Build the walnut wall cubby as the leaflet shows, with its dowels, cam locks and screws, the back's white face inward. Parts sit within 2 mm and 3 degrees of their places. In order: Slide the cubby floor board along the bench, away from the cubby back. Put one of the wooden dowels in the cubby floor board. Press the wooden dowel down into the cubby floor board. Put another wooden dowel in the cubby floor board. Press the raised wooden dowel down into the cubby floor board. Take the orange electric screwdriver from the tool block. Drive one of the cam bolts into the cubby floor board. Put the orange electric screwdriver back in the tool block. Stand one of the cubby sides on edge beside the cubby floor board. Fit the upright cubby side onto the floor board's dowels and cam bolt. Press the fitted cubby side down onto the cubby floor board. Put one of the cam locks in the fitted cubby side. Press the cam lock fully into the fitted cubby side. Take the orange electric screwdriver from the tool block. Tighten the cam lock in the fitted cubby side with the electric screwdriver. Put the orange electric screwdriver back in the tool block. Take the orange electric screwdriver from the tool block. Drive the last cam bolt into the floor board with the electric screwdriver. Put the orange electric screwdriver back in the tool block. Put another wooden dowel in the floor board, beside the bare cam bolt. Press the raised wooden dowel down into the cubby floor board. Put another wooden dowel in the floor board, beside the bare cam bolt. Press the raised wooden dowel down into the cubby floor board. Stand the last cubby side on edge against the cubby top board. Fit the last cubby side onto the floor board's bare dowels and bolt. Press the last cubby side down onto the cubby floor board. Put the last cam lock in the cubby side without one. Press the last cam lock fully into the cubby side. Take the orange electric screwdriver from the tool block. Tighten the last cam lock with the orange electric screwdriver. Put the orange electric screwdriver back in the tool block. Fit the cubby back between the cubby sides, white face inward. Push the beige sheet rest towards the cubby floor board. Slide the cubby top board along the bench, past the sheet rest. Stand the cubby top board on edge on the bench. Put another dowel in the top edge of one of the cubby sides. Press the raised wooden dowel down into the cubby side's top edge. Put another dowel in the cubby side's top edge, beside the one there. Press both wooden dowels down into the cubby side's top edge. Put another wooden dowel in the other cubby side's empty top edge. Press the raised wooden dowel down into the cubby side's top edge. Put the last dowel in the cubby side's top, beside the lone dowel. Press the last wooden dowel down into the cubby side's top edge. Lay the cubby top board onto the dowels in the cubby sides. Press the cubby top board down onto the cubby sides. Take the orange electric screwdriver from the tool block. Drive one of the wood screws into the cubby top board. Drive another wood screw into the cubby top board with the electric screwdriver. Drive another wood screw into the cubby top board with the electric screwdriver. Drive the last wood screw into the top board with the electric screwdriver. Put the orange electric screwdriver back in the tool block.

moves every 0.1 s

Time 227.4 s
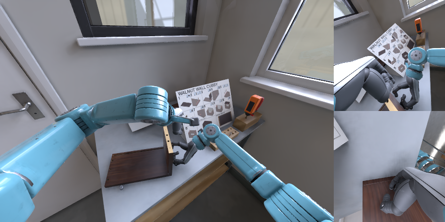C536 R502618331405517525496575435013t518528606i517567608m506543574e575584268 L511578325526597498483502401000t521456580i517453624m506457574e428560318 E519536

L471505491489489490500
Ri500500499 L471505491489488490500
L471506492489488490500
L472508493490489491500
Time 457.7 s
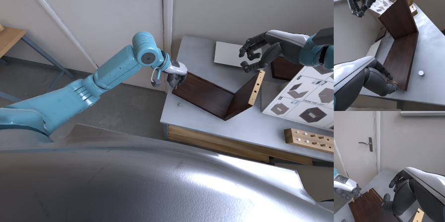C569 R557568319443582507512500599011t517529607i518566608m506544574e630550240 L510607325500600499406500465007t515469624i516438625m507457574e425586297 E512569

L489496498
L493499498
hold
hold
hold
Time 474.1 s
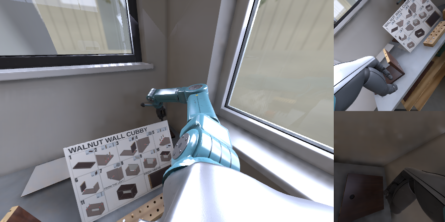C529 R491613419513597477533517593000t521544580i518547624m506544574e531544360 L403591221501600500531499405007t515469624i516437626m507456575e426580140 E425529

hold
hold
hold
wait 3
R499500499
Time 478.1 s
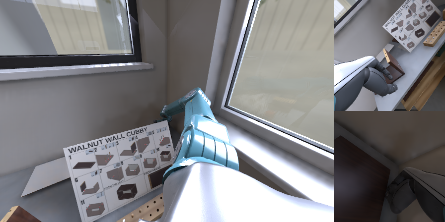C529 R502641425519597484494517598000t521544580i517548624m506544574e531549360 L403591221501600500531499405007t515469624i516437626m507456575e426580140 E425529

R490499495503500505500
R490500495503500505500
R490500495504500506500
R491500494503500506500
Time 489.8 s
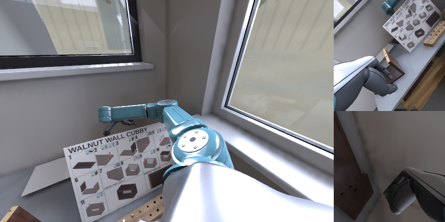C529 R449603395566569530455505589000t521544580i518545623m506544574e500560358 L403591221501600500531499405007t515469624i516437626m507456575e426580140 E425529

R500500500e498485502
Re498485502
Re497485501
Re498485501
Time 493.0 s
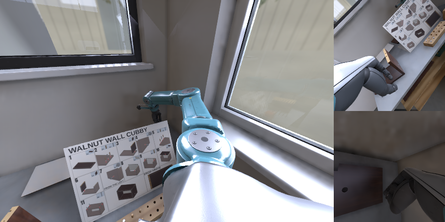C529 R484619412508591459530537588000t521544580i518545623m506544574e524548361 L403591221501600500531499405007t515469624i516437626m507456575e427580140 E425529

R521509509494513509500
R521510509495513509500
R519512508495512508500
R517516507495511507500
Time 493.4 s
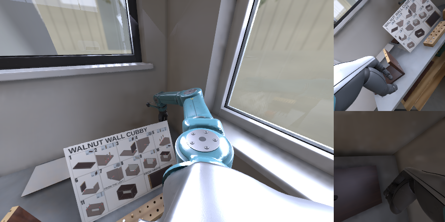C529 R490623414491587452539548579000t521544580i518545623m506544574e527549361 L403591221501600500531499405007t515469624i516437626m507456575e426580140 E425529

R513521506497507505500
R508526504499504503500
R504528502
R502526502
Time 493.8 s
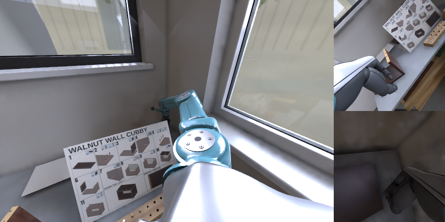C529 R494635416483585450542552574000t521544580i518545623m506544574e523552361 L403591221501600500531499405007t515469624i516437626m507456575e426580140 E425529

R502521501
R501517501
R500513500
R500510500
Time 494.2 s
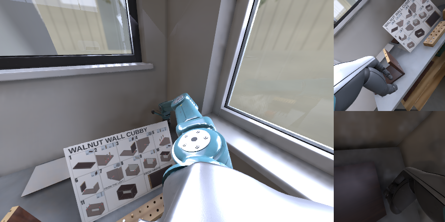C529 R494641416483585450542552574000t521544580i518545623m506544574e519556361 L403591221501600500531499405007t515469624i516437626m507456575e426580140 E425529

R500506500
hold
hold
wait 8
R497500498
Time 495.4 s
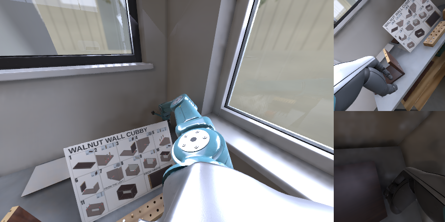C529 R494642417483585450542552574000t521544580i518545623m506544574e518557361 L403591221501600500531499405007t515469624i516437626m507456575e426580140 E425529

R494500496
R494500496
R495500497
R494499497500500499500
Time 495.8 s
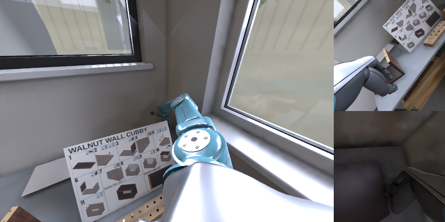C529 R493642415483585451542552574000t521544580i518545624m506544574e519556361 L403591221501600500531499405007t515469624i516437626m507456575e426580140 E425529

R494497497i499502501
R495495498500500499500i499502501
R496493498500500498500i499503501
R496492498i500501500
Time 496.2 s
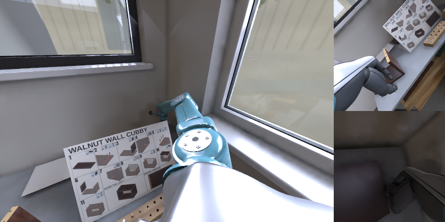C529 R491641414485586451544551574000t521544580i517550625m506544574e519555361 L403591221501600500531499405007t515469624i516437626m507456575e426580140 E425529

R496491498501499498500
R496491498501499498500
R496490498500500497500i500498500
R495489497500500497500i500496499
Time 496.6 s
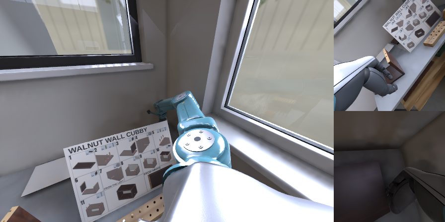C529 R490637414488587451545548575000t521544580i516553626m506544574e520553361 L403591221501600500531499405007t515469624i516437626m507456575e426580140 E425529

R493487496500499497500i501496499
R493485496501499496500i501494498
R492484496501500496500i501493498
R490482495501500496500
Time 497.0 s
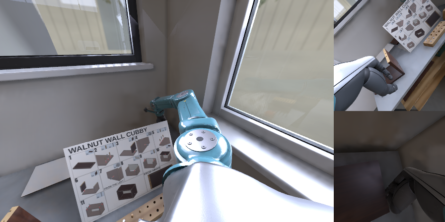C529 R488632413492588453547545576000t521544580i517551625m506544574e521551361 L403591221501600500531499405007t515469624i516437626m507456575e426580140 E425529

R489481494501499495500
R488480493501499495500i501493498
R486480492501499495500
R485480491501500495500
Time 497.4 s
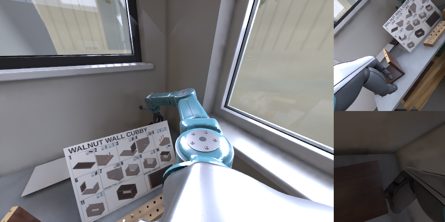C529 R483623410499589455549540577000t521544580i517548624m506544574e520549361 L403591221501600500531499405007t515469624i516437626m507456575e426580140 E425529

R483480490502499494500
R481481490502499494500
R480481489502499495500
R479482488502499495500
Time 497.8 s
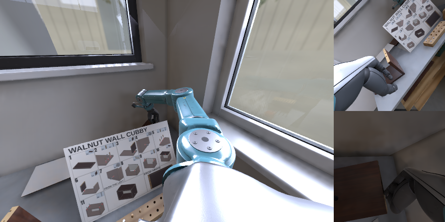C529 R477615407506590457551534579000t521544580i517546624m506544574e516548362 L403591221501600500531499405007t515469624i516437626m507456575e426580140 E425529

R478484487502499495500
R476486486502500495500i500498499
R475488485502500496500
R474491485503499496500e480494498
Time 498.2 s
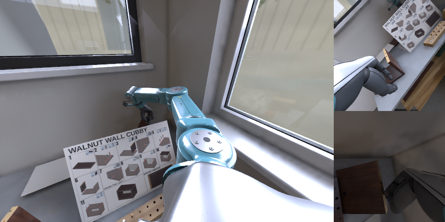C529 R467607401513591461553526580000t521544580i518546624m506544574e510547361 L403591221501600500531499405007t515469624i516437626m507456575e426580140 E425529

R474494485503499496500i501497499
R473496484503499496500
R475499484502499496500
R478501486502499497500i499502501
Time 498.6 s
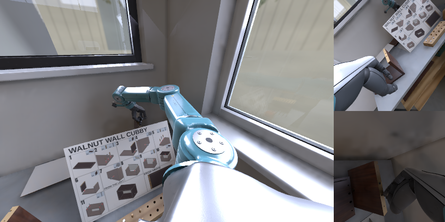C529 R458604396518592466554520582000t521544580i519541622m506544574e500545360 L403592221501600500531499405007t515469624i516437626m507456575e426580140 E425529

R482502488502500497500
R486503491502500498500i499505502
R490504494i499506502
R495504497501500499500i498508503
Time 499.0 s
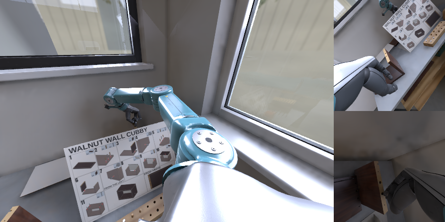C529 R451603392521593469554516583000t521544580i518543623m506544574e495545359 L403592221501600500531499405007t515469624i516437626m507456575e426580140 E425529

hold
R500505500i498507502
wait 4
Ri498507502
hold
hold
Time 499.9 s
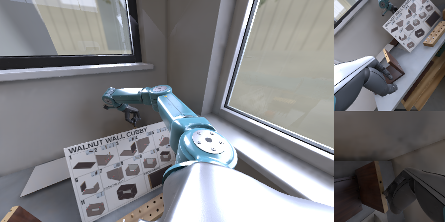C529 R450603391521593470554515583000t521544580i518545624m506544574e494545358 L403591221501600500531499405007t515469624i516437626m507456575e426580140 E425529

R500502501i498508502
R500498501
R500495501499499500500i498508502
R501492500499498500500i499503501
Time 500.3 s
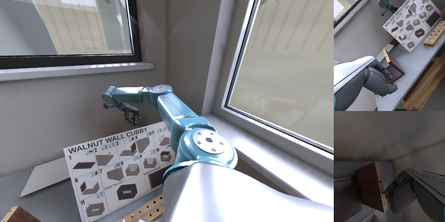C529 R450601391522593469553515583000t521544580i517550625m506544574e494544358 L403591221501600500531499405007t515469624i516437626m507456575e427580140 E425529

R501489499500495501500i500499500
R500486500500492502500
R500483500499489502500
R500482500499488502500
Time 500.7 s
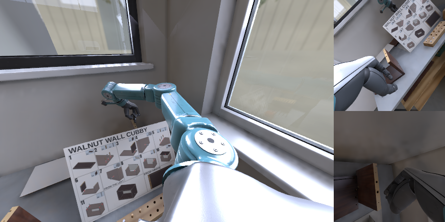C529 R450595391523593471542517589000t521544580i517548625m506544574e498542359 L403591221501600500531499405007t515469624i516437626m507456575e426580140 E425529

R500481499499488502500
R500482500499488502500
R500485500499490502500
R500489500499493501500
